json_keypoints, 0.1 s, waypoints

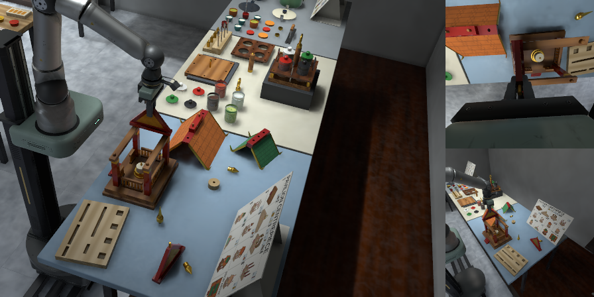R 429 17 1134, -3 0 -100, 3 -100 0, 12. Base. Camera 990 -1183 2149, -17 73 -66, 95 31 10
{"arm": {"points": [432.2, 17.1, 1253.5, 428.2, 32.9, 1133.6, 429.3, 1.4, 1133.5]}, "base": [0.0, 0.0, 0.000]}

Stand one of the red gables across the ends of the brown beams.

{"arm": {"points": [432.0, 17.0, 1244.5, 428.3, 27.1, 1124.6, 428.9, 7.1, 1124.5]}, "base": [0.0, -0.2, 0.000]}
